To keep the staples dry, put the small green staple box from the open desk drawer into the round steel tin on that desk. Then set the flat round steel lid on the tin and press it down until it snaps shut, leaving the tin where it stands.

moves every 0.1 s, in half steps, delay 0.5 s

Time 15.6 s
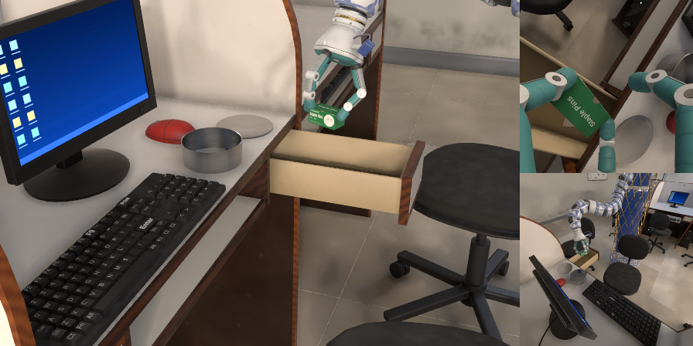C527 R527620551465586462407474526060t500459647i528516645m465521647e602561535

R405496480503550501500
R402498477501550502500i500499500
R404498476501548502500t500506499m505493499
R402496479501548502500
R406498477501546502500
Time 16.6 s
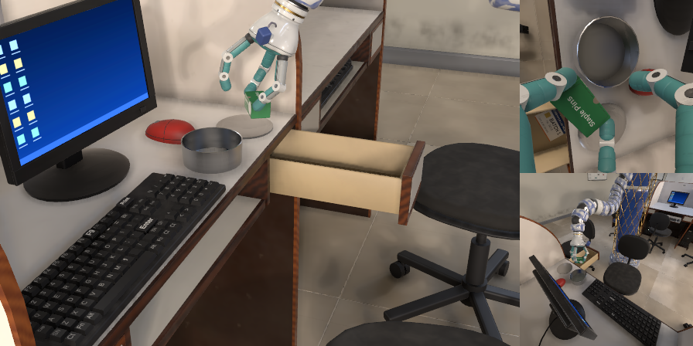C527 R492612545451587491443475578061t500459647i529517646m465521647e589555526

R490496497501506502500
hold
Ri499499500
Rt500506499m506493498
R501502497498500501500i498499500
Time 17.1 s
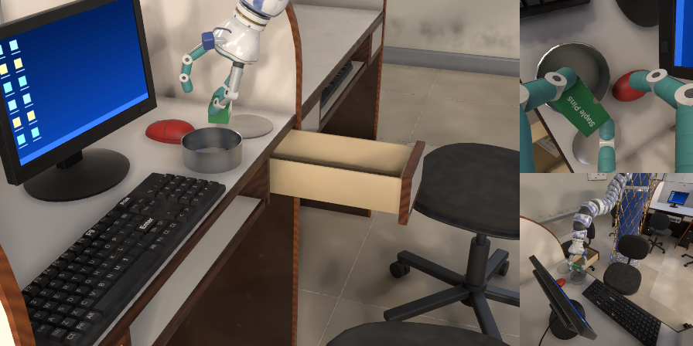C527 R476612542451587506466475591061t500459647i529517646m465521647e577548527

R492524495487500500500
R482548492477500502500e475498554
R482564496477500502500t500505499i501500500m505494499
R486566497482500504500t500504499i502501500m504495499
R497562499i503501500
R500548500m503495499
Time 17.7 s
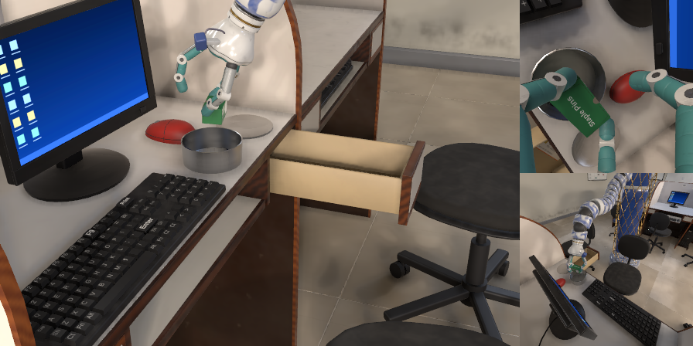C527 R474612542450586506468475591060t500459647i529517646m465521647e576548528

R504540499t500506499i499499500m506493499
R504532499500500500500t500508499i495498499m509492498
Rt500510498i493496498m511490497
R506510498i495497499
R504508499t500503500i504502501m502494499
